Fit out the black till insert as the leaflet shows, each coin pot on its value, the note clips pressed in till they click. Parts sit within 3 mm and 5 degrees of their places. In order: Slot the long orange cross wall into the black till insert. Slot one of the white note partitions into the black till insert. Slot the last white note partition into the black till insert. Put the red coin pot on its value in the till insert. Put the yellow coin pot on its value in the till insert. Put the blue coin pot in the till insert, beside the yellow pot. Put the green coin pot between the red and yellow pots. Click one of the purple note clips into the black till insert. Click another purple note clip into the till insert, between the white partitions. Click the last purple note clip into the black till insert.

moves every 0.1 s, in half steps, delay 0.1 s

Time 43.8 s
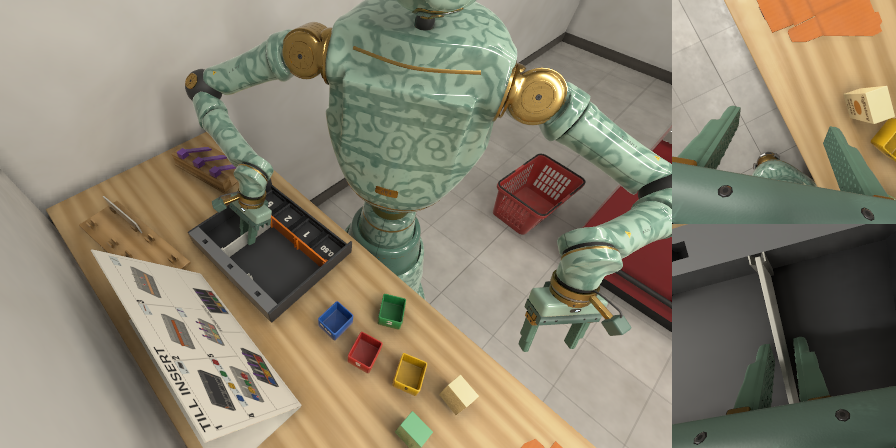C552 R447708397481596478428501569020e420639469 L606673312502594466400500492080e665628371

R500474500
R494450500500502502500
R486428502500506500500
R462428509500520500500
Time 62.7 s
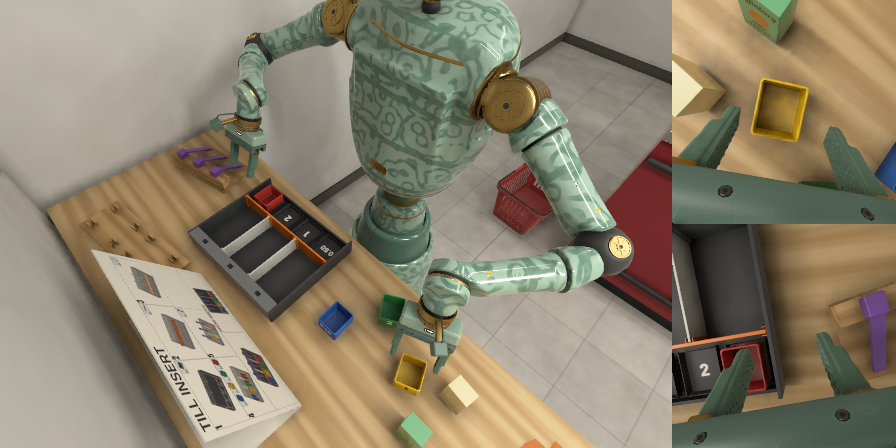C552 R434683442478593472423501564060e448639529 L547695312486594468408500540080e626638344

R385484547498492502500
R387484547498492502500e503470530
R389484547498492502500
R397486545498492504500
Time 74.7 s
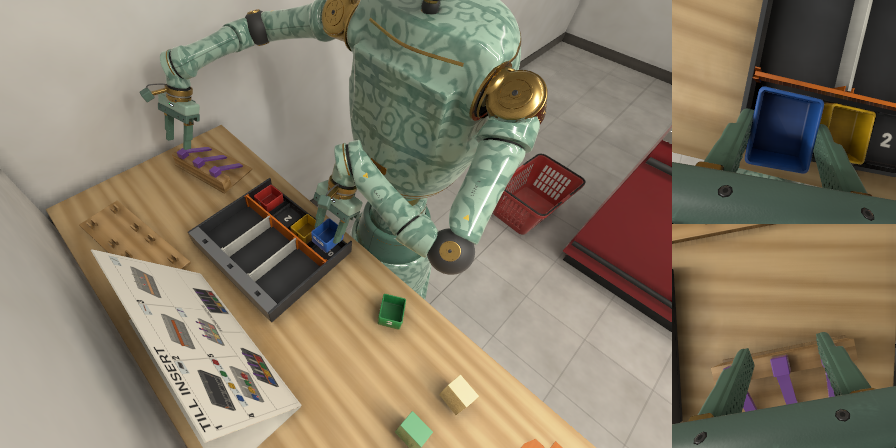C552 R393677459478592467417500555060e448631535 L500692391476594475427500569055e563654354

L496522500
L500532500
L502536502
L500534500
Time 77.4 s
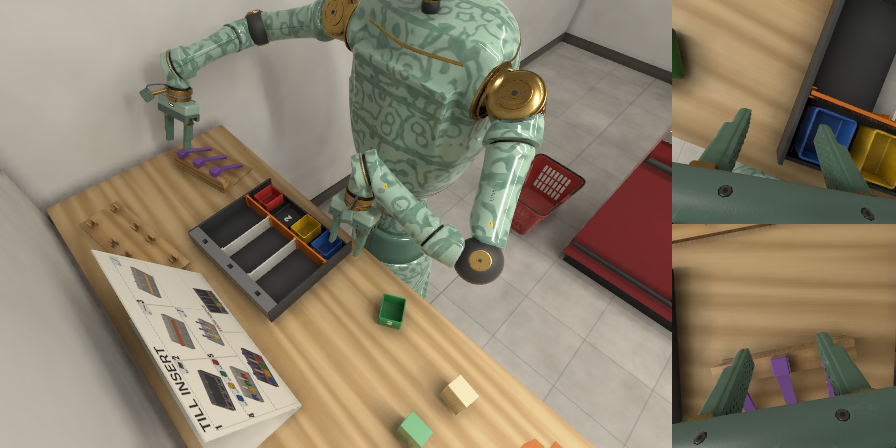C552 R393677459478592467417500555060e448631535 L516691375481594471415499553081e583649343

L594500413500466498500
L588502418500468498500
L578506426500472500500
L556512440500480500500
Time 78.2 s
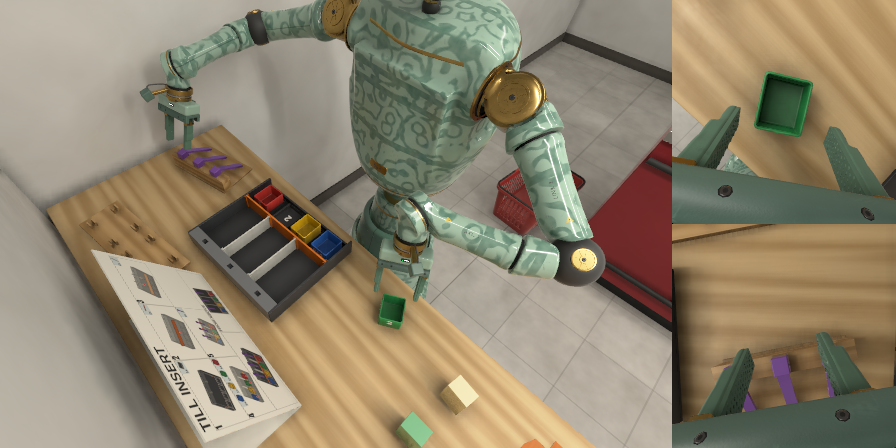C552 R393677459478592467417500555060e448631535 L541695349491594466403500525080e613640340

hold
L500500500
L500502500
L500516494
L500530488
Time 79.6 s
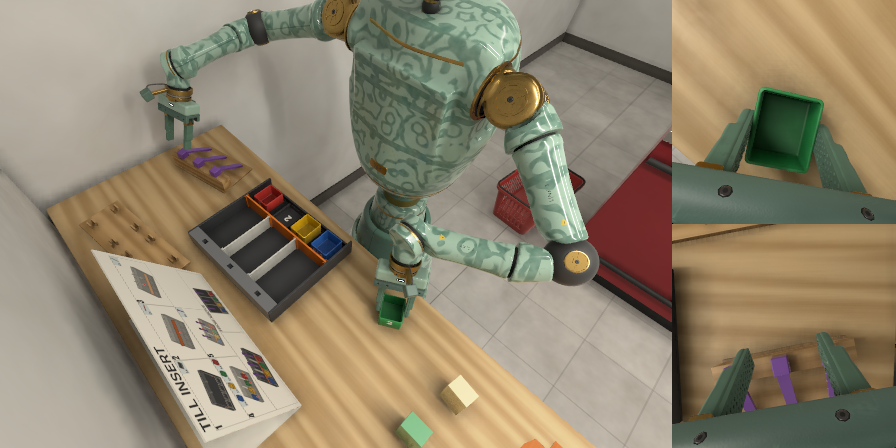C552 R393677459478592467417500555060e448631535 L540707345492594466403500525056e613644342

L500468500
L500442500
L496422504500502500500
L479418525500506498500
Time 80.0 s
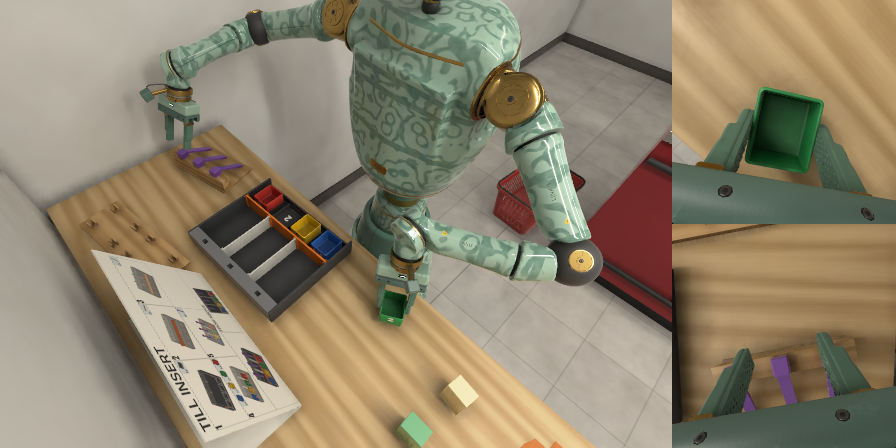C552 R393677459478592467417500555060e448631535 L540698345491594466403500525056e613639340

L455428549500510498500
L432454570500512498500
L418484584500516500500
L414498588500518500500
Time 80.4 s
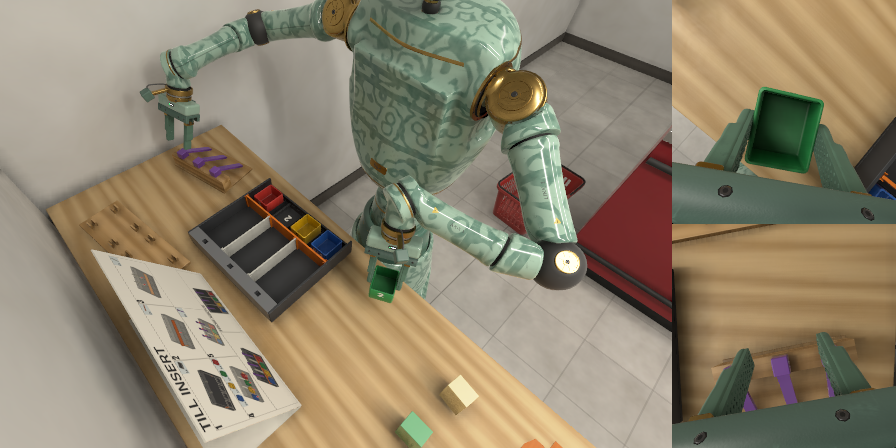C552 R393677459478592467417500555060e448631535 L528685357489594467405501532056e593642338

L414498588500518500500
L416498588500518500500
L416500590502518502500e385494533
L414498590502518502500
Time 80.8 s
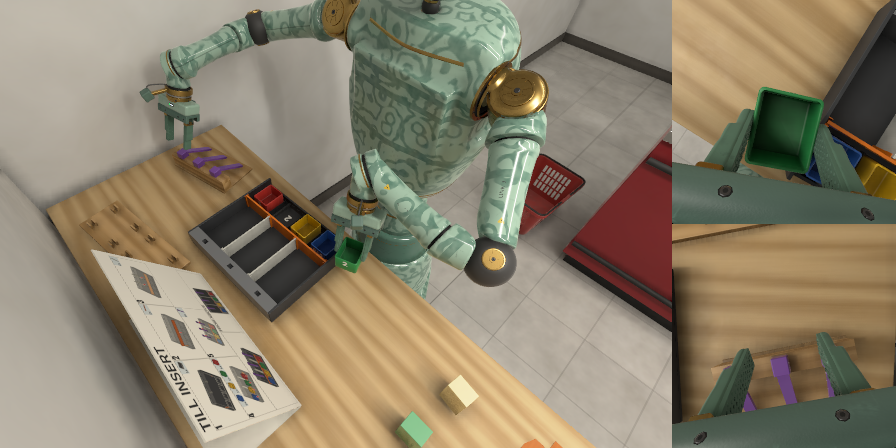C552 R393677459478592467417500555060e448631535 L512685374486594468410501543056e573644342

L414498588502518502500
L414500590500520502500e408510569
L413498592500520502500e416514578
L414498590502518502500e424514584
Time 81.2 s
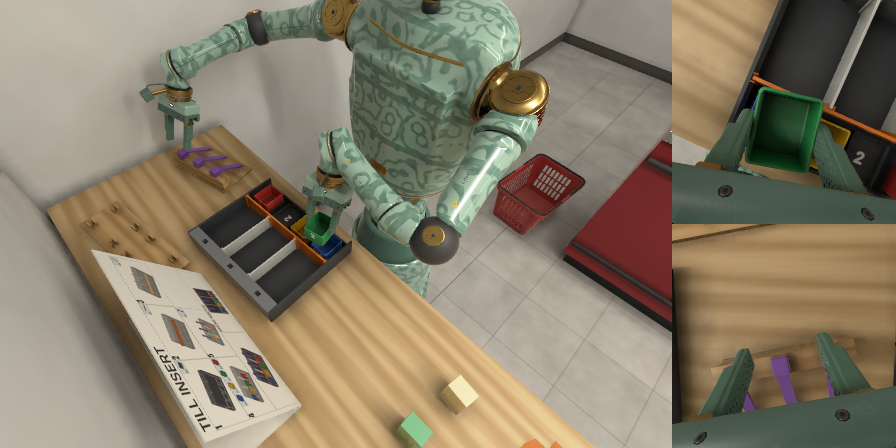C552 R393677459478592467417500555060e448631535 L491686396481594471418501557056e545644359

L416500588502518502500e434512588
L422510580502516502500
L436518566502514502500
L463528539
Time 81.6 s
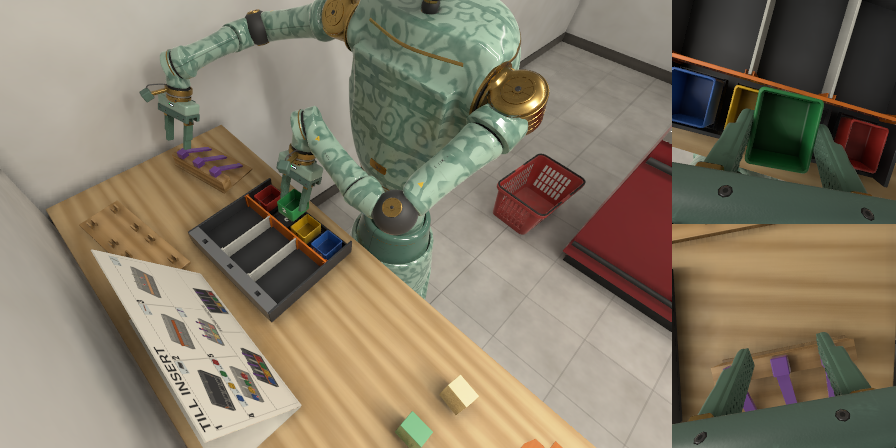C552 R393677459478592467417500555060e448631535 L474687415478594474425501566056e533646377

L488532512500504502500
L500524500
hold
hold
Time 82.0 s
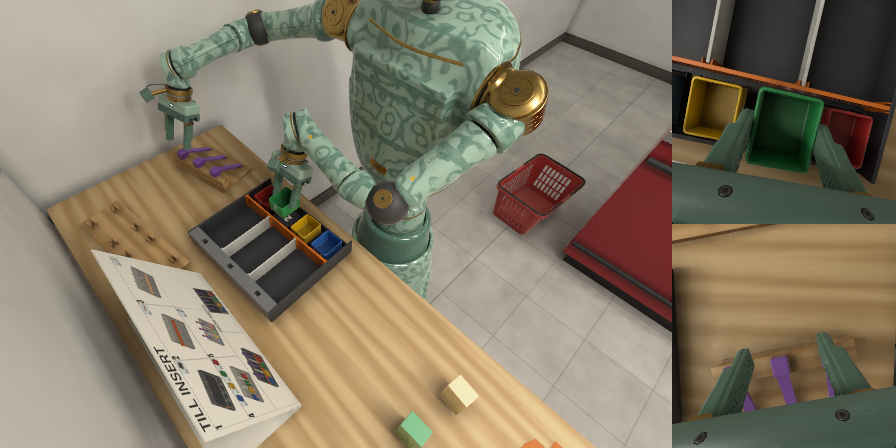C552 R393677459478592467417500555060e448631535 L471692418477594474427501568056e533648380

hold
L500504502502500500500
L500512504
L502524504
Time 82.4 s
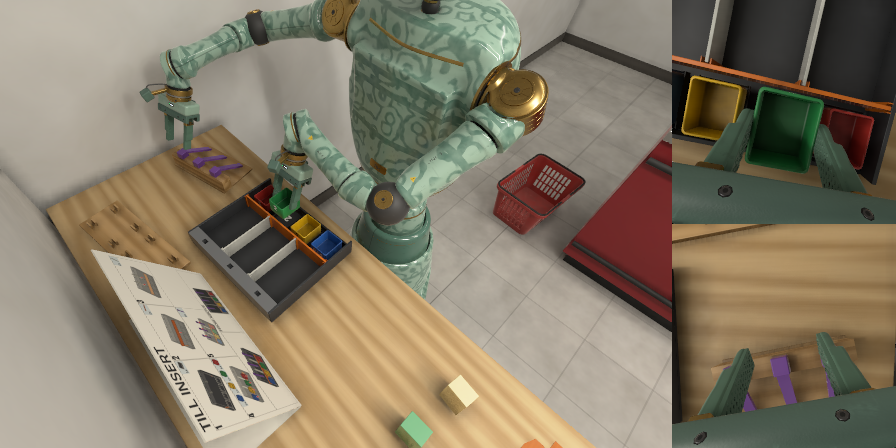C552 R393677459478592467417500555060e448631535 L471693418477594475427500568056e534649380

L502532502
L500536500
L500534500
L502528500
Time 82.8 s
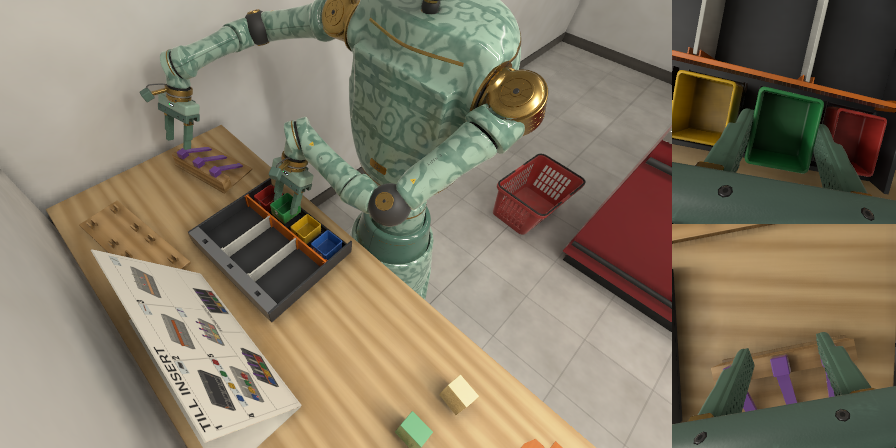C552 R393677459478592467417500555060e448631535 L471700418477594475427500568056e535652381

L502522500
L500516500
L500512500
L500506500500500502500
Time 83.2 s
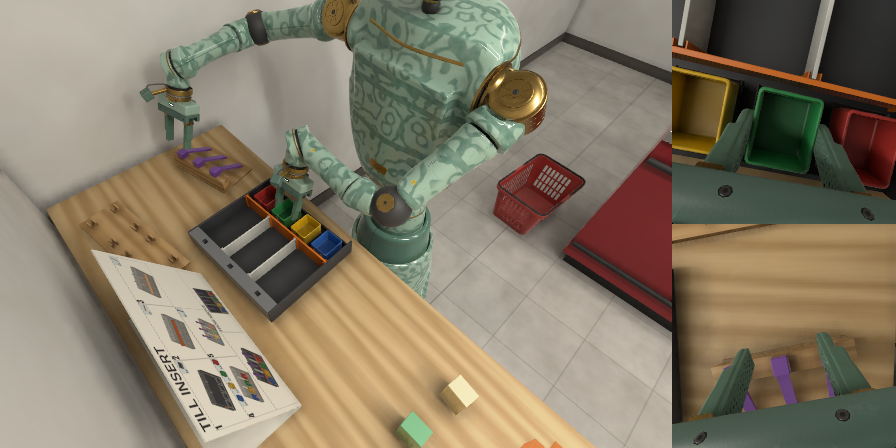C552 R393677459478592467417500555060e448631535 L471705418477594475427500568056e536653382

hold
hold
R498506512500500500488 L500502500500500500510
R495514524 L500498500502500500505
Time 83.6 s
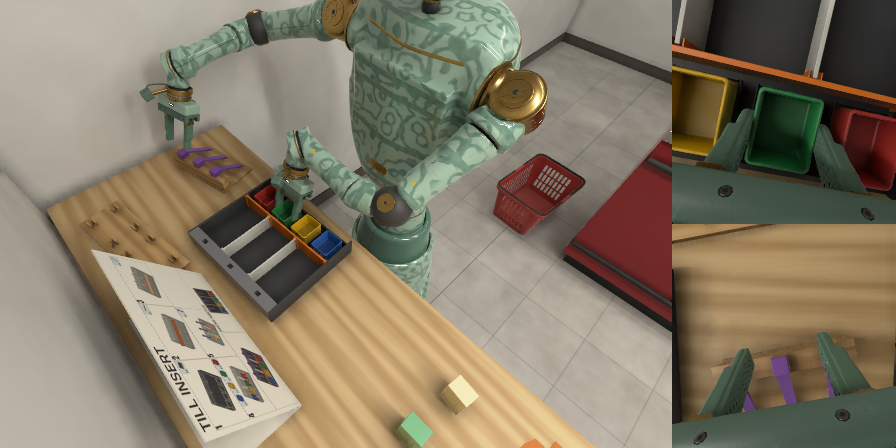C552 R393678459478592467417500555060e448630536 L471705419477594475427500568056e536654382

R491524540 L500482500
R489532552 L502460498500500500500
R490534556 L506432494
R490532556 L516414484
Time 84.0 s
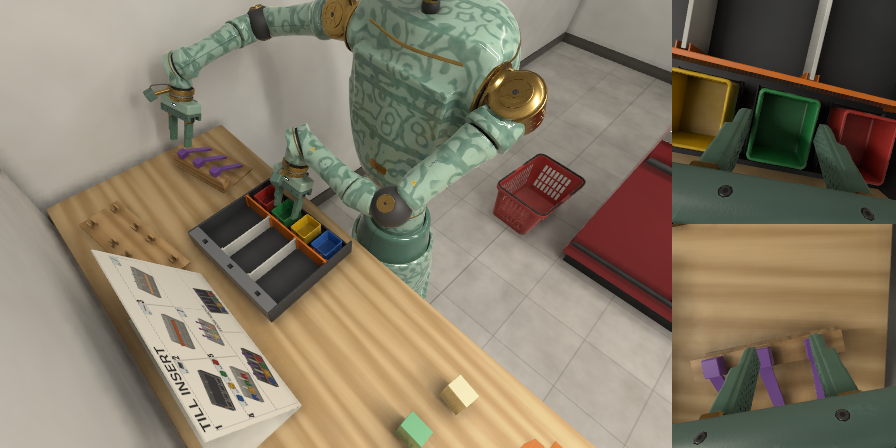C552 R391684468478592467417500555048e451627542 L471699418477594475427500568061e535651380

R491524544 L537426451
R495516528 L558450418
R498506512 L569472402
L573484398
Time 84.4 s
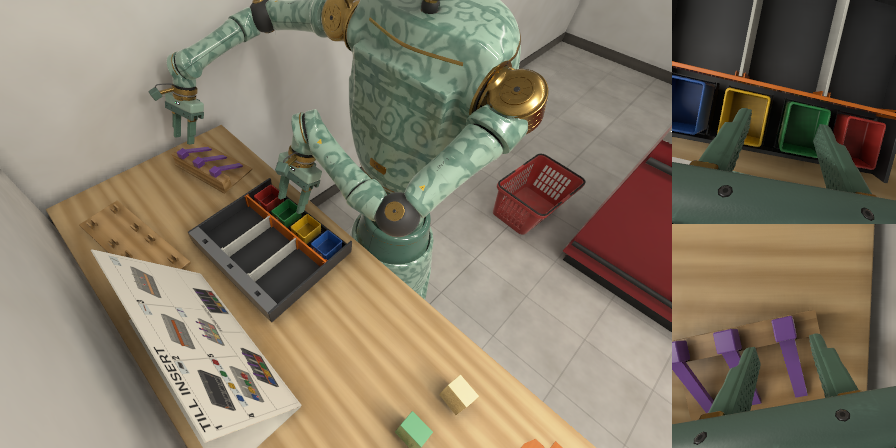C552 R389688476478592467417500555048e452625544 L478686408476594475427499569061e539648369

L575490398e588494418
L575490398e598496427
L575490396e604494435
L575490396e610490443
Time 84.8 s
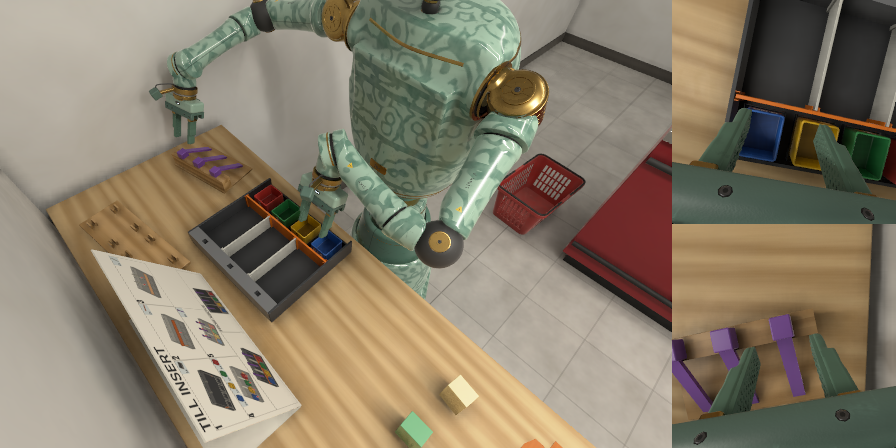C552 R389688477478592467417500555048e452625545 L495683383476594475427499569061e564646347

L575490398e615486453
L575488396e617482463
L573490398
L571490400
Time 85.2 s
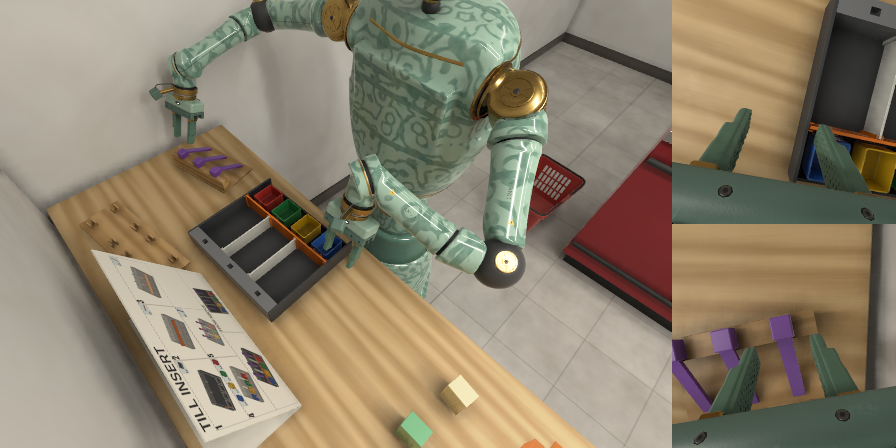C552 R389689477478592467417500555048e452625545 L511680361476594475427499569061e589642338

L565490408
L558490420
L542492439
L527494461
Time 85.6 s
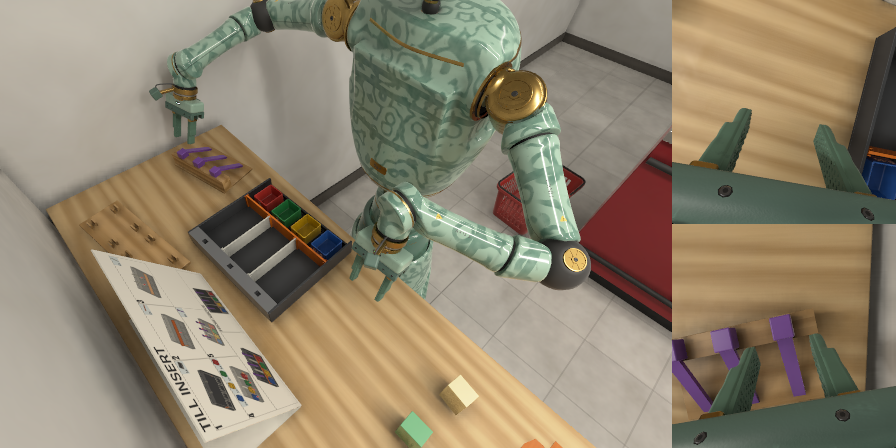C552 R389688477478592467417500555048e452625545 L525678341476594475427500569061e608635337

L513498482
hold
hold
L500500500
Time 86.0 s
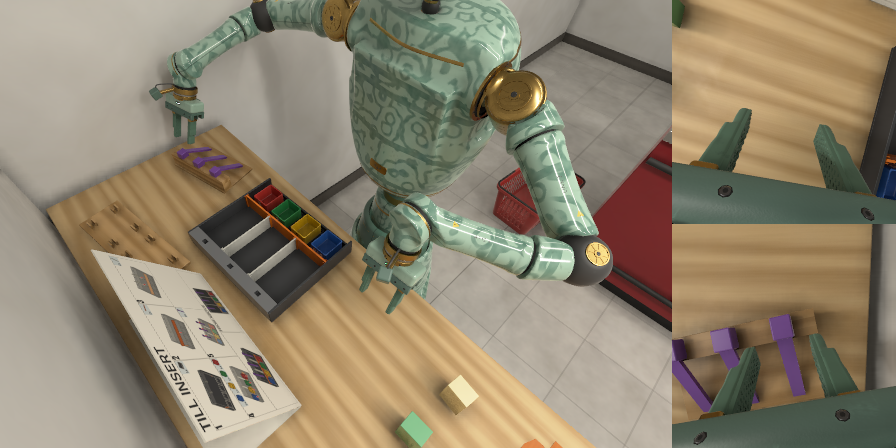C552 R389688477478592467417500555048e452625544 L527678338477594475427500568061e611634337

R500502498
R496514490
R492528482
R489538478
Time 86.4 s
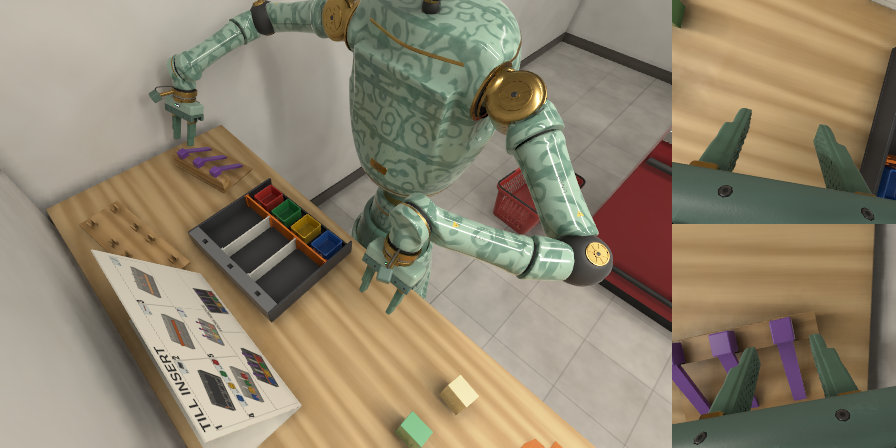C552 R388692475478592467417500555048e452629542 L527678338477594475427500568061e611634337

R489542480
R492534486500500500500
R496526492500500500460
R498514496500500500460
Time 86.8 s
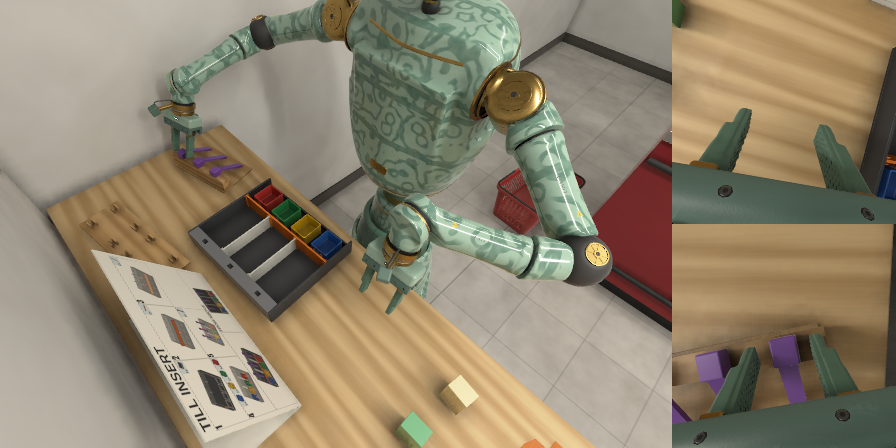C552 R386699471479592467417501555048e451635538 L527678338477594475427500568061e611634337

R500504498500500500463
hold
R500498500
R500484500
R500466500
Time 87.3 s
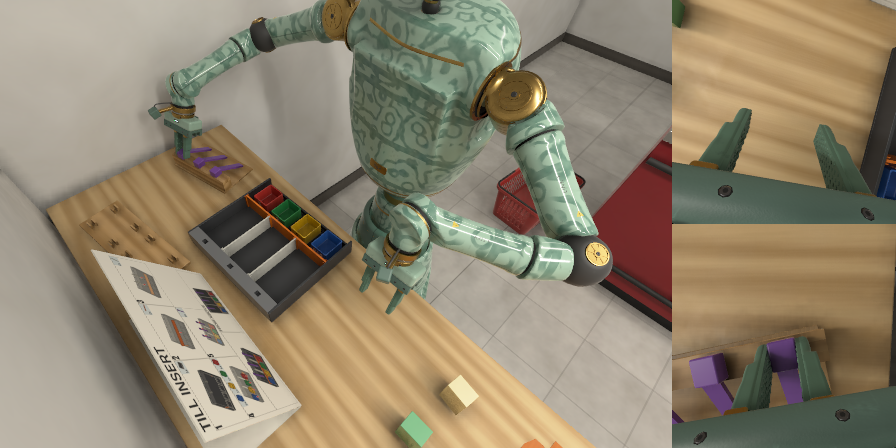C552 R386700471479592467417501555023e451636537 L527678338477594475427500568061e610634337

R500444500
R502428496
R513424470498502500500
R526432439500504500500
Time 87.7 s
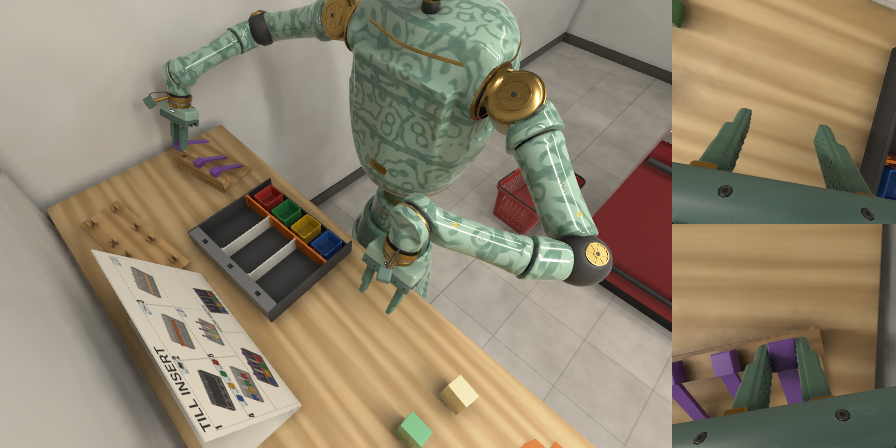C552 R386687470478592467417500556023e450630538 L527678338477594475427500568061e610634337

R538458411500506500500
R543484395500506500500
R545498389500506500500
R547498391500506500500
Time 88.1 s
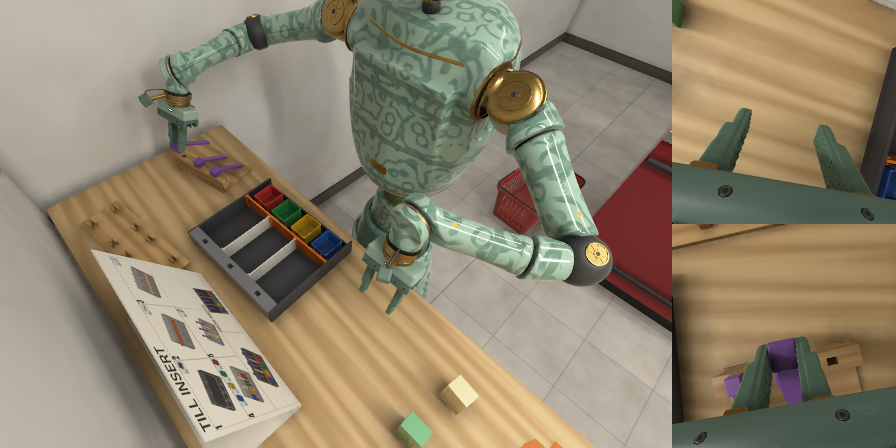C552 R394680450477592468419501559023e445636526 L527678338477594475427500568061e610634337

R549498391498506500500
R549498391498506500500
R547498391500506500500
R547498391500506502500
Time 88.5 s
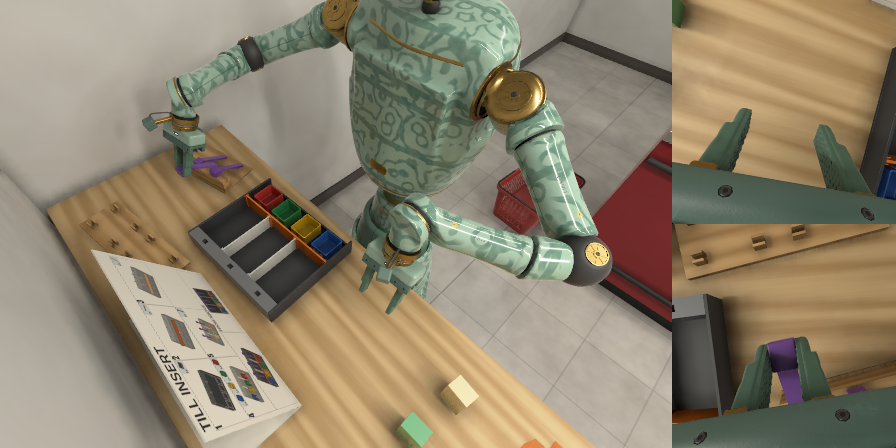C552 R405679426476592469422501563023e443642507 L527678338477594475427500568061e610634337

R547498391500508502500
R547500391498508500500e515518394
R547504393498506500500
R543512405500506502500
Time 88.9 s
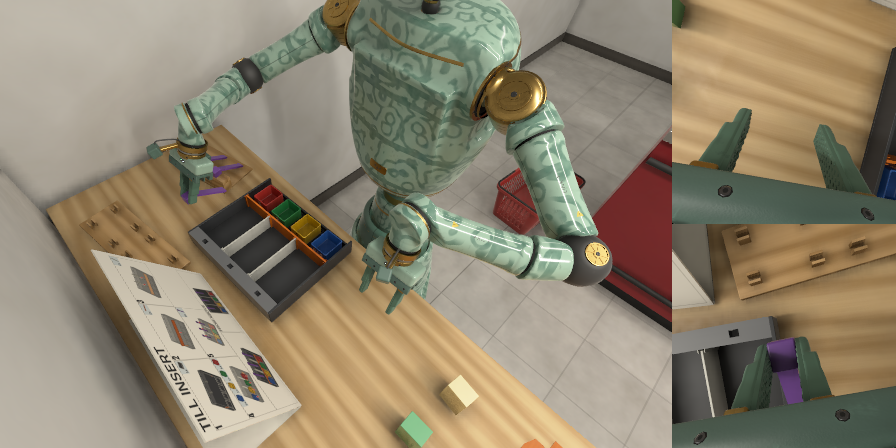C552 R414680402474592470426501567023e445646484 L527678338477594475427500568061e610634337

R532536433
R517560464
R508558486
R502544500
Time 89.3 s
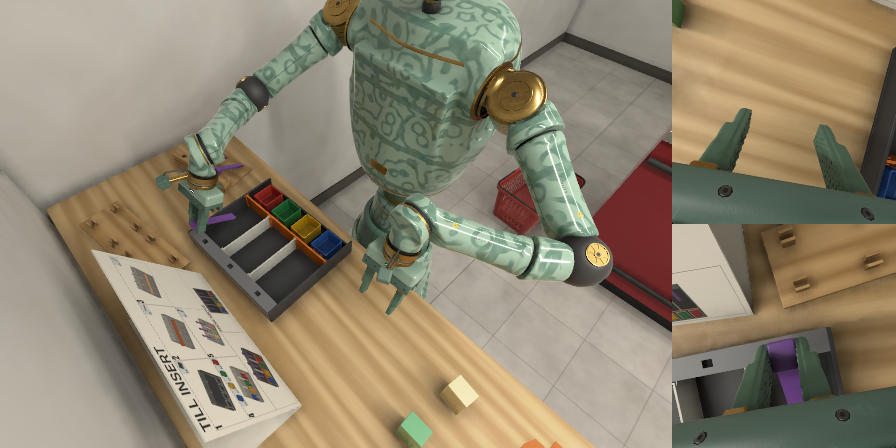C552 R420689389473592471427500569023e450649475 L527678338477594475427500568061e610634337

R500522504
hold
hold
hold
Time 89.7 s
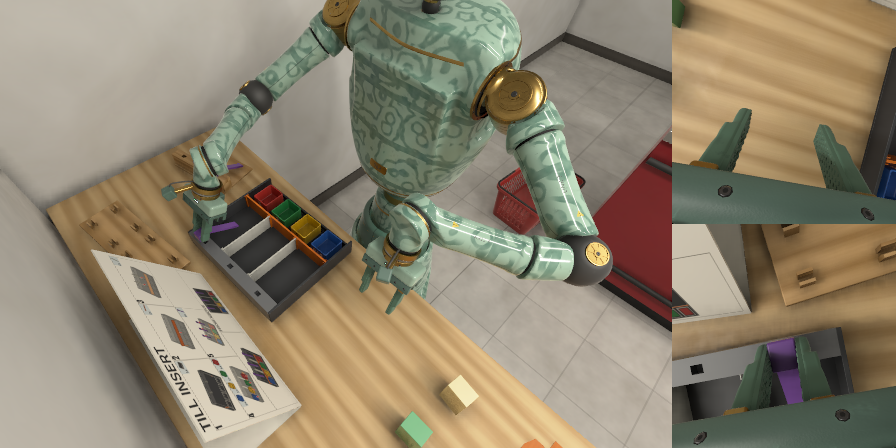C552 R420693389473592471427500569023e451650475 L527678338477594475427500568061e611634337

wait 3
R500498502
hold
hold
R500500502
hold
R502508502500502498500
R504516504
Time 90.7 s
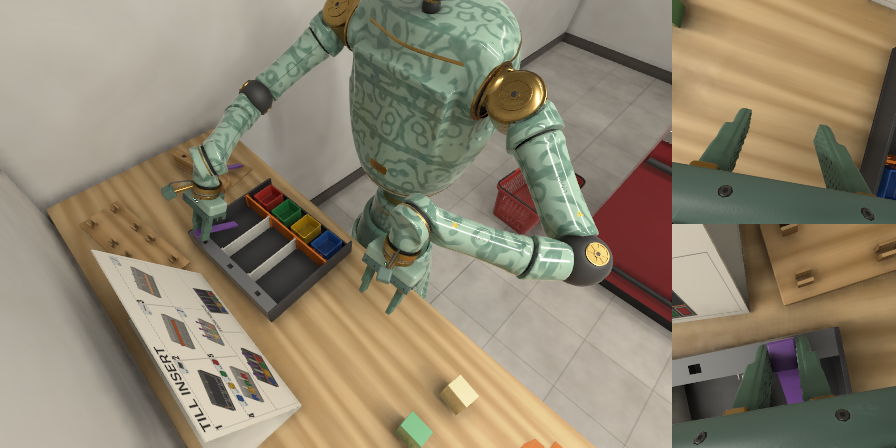C552 R420693389473592471427501569023e451650476 L527678338477594475427500568061e611634337

R502520504
R500516502
R502514500
R502514500
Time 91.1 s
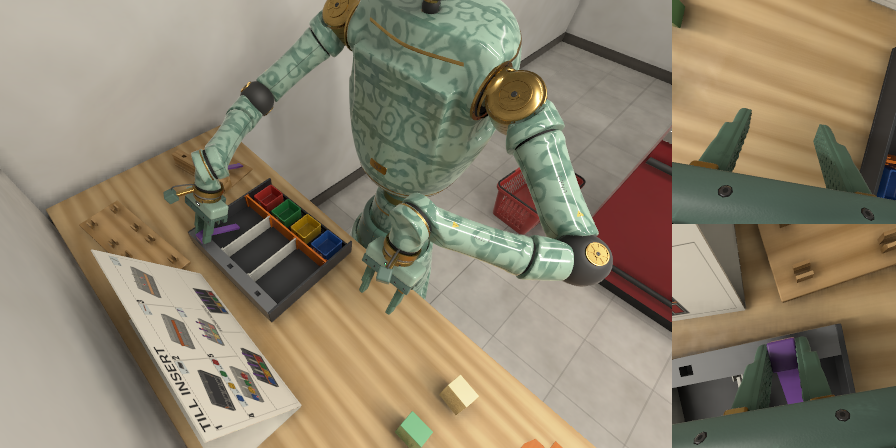C552 R420697390474592471428501569023e452652476 L527678338477594475427500568061e611634337

R500518500
R500518500
R500520500
R498526500
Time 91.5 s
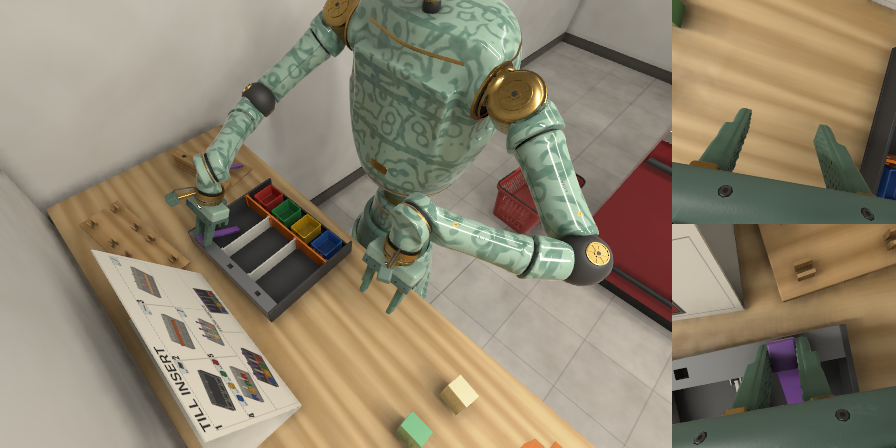C552 R420699389473592470428501569023e452652476 L527678338477594475427500568061e611634337

R498526500
hold
hold
R500516500
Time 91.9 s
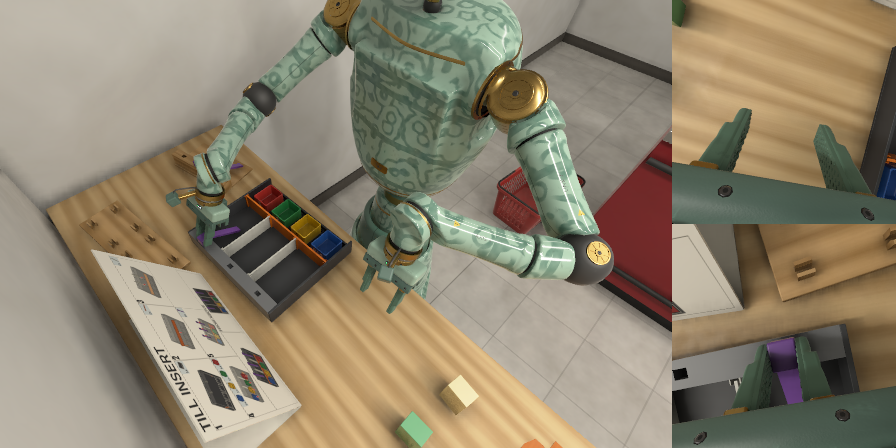C552 R420699389473592471428501569023e452652475 L528678338477594475427500568061e611634337

R500508502
R502502502
R502496502
hold
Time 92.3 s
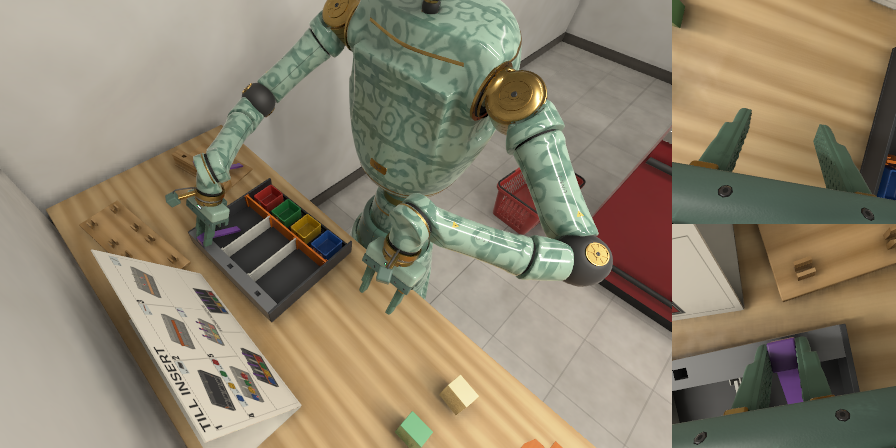C552 R420699389473592471428501569023e452652476 L527678338477594475427500568061e611634337

hold
R502496502500500500513
hold
hold
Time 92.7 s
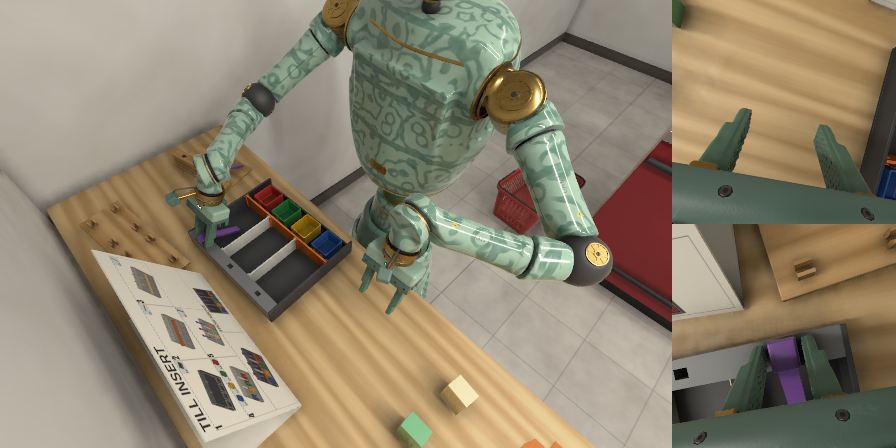C552 R421699390473592471428501569036e452652476 L527678338477594475427500568061e611634337

hold
R500496502
R500482504
R496466512
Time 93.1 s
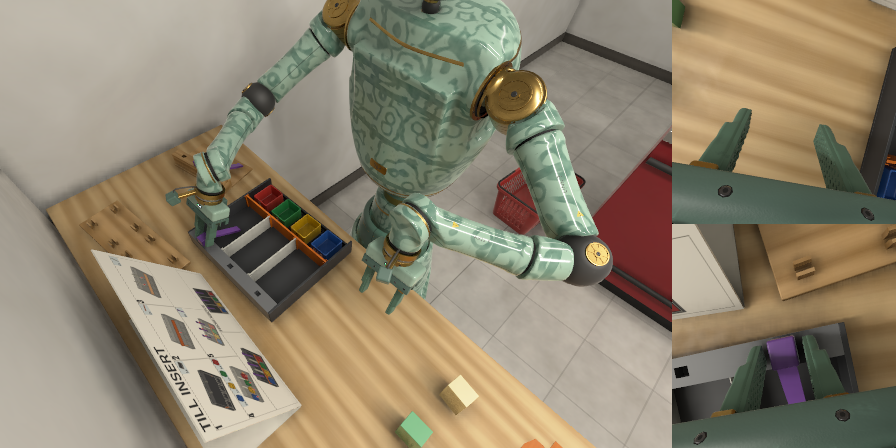C552 R421697390473592471428501569036e452652476 L527678338477594475427500568061e611634337

R491460540502498498500
R484462570502494498500
R477478597502492498500
R473490615502492498512
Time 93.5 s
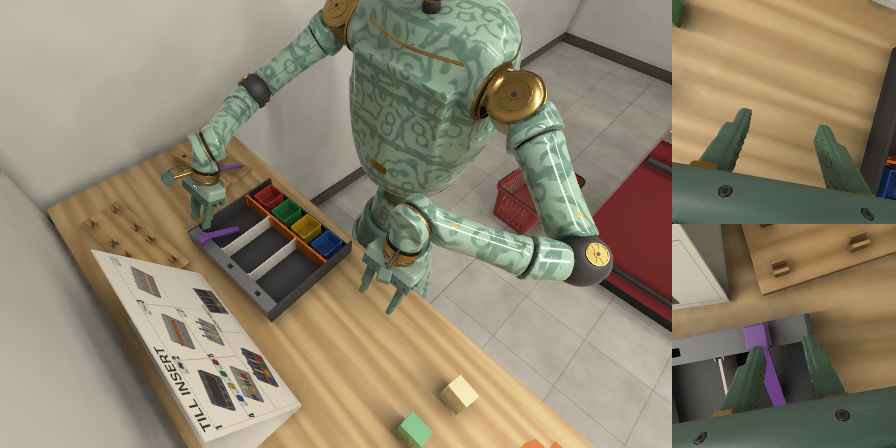C552 R417690404475592471426501567036e447650489 L527678338477594475427500568061e611634337

R473498621502492498500
R475498621502492498500
R473498621502492498500
R471498623502492498500
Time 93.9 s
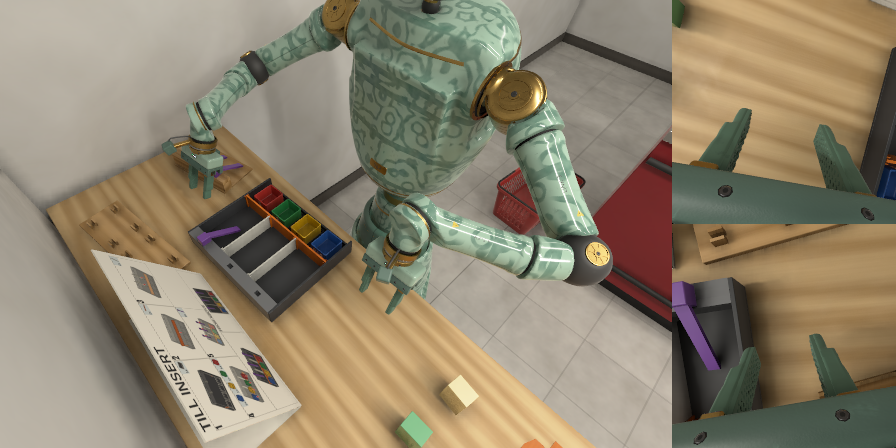C552 R412689430477593470422501562048e446645515 L527678338477594475427500568061e611634337

R473498621502492498500
R475498617502492498500
R475496609502492498500
R479496595502492498500
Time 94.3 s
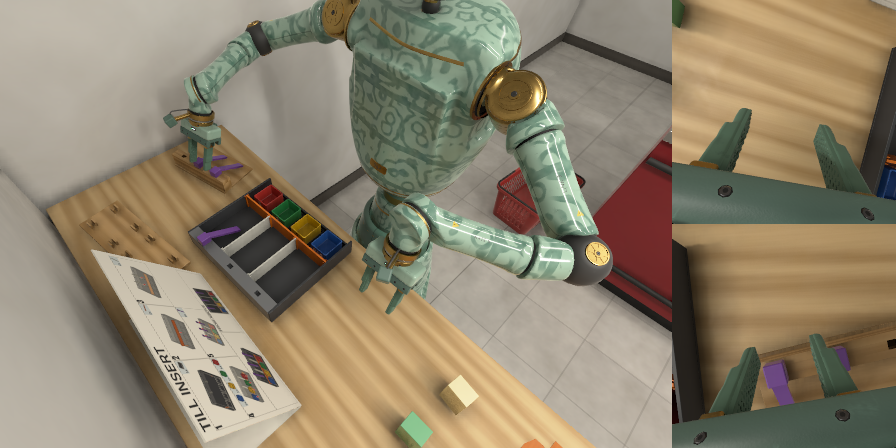C552 R406689455480593470418501557048e449633536 L527678338477594475427500568061e611634337

R484498570
R489498544502498498500
R495498522
hold
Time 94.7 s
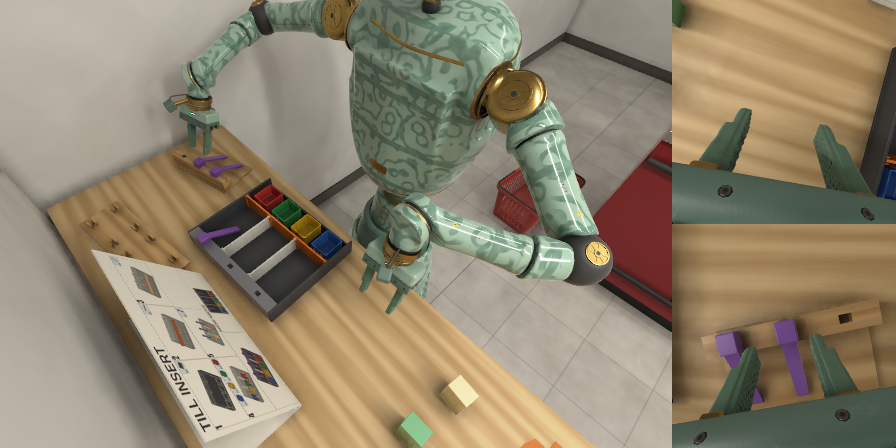C552 R404688466482594470417501555048e451626543 L527678338477594475427500568061e611634337

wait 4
R502500500
hold
R502500500
hold
hold
R496516494500498502500
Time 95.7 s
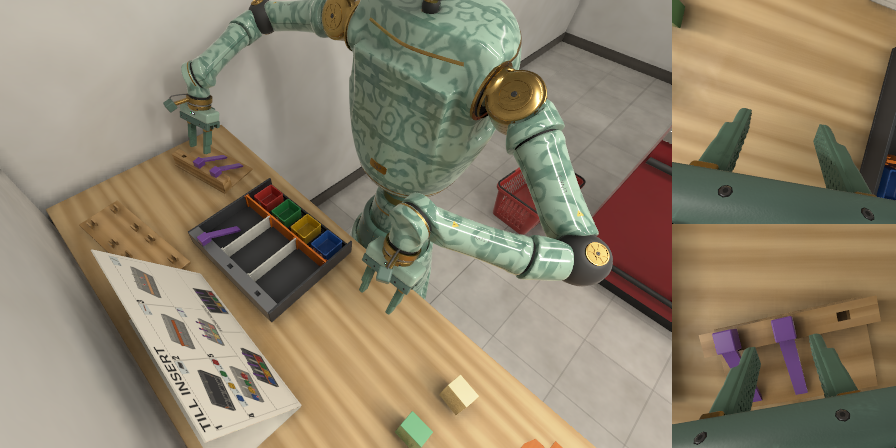C552 R404688466482594471417501555048e451626543 L527678338477594475427500568061e611634337

R492532488
R490540484
R492542484
R494536488
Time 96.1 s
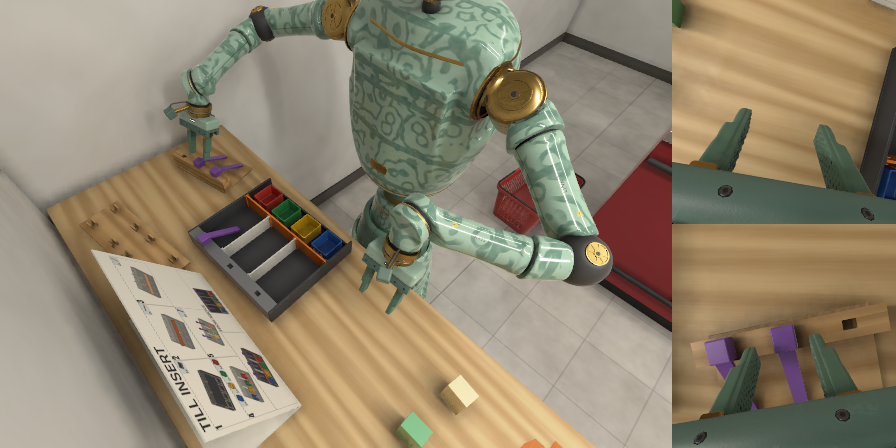C552 R402695463481594470416501555048e451633539 L527678338477594475427500568061e611634337

R496526494500500500460
R498512496500500500460
R500502500500500500466
hold
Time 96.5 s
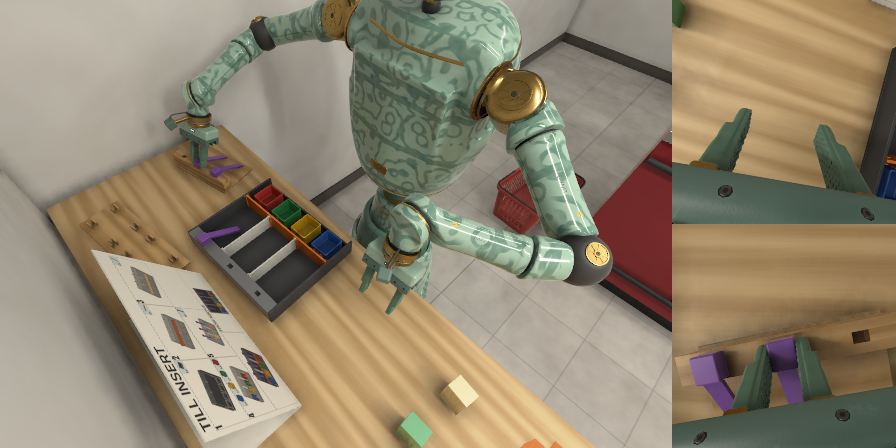C552 R401700461482594470416501555023e451636537 L527678338477594475427500568061e611634337

R502498500
R500484500
R500464500
R500438500
R504418492
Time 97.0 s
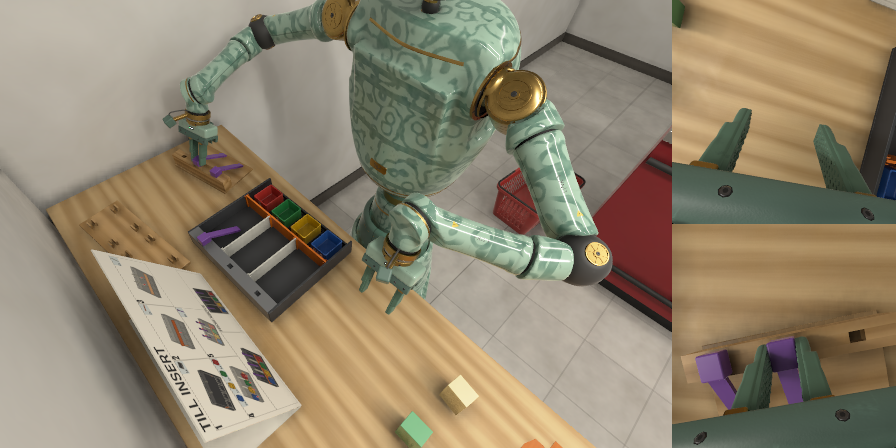C552 R401695461481594470416501555023e450632538 L527678338477594475427500568061e611634337

R519424459500502500500
R534442423500504500500
R543468397500506500500
R549488385500506500500
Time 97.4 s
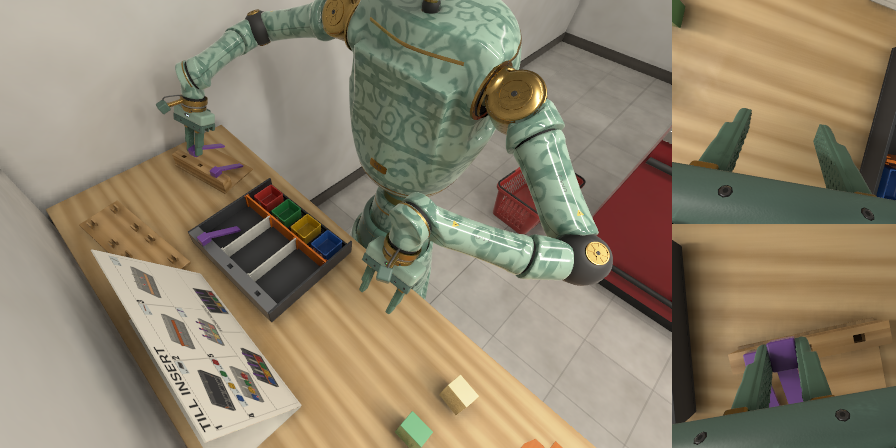C552 R406680450481594471417501556023e446634529 L527678338477594475427500568061e610634337

R551498383500506500500
R553498383500508502500
R551498385500508502500
R551498383498506500500
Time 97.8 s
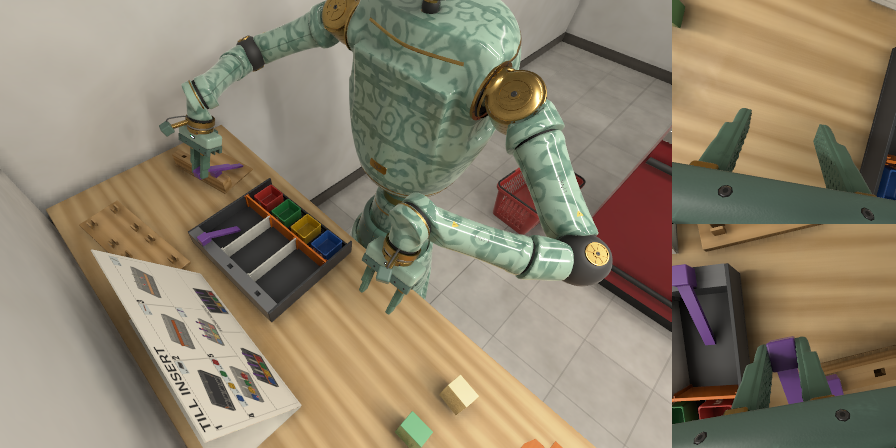C552 R417680425479594473421500561023e443642506 L527678338477594475427500568061e610634337

R553498383498506500500
R553498385500506500500
R551498387500506502500
R553498385498506502500
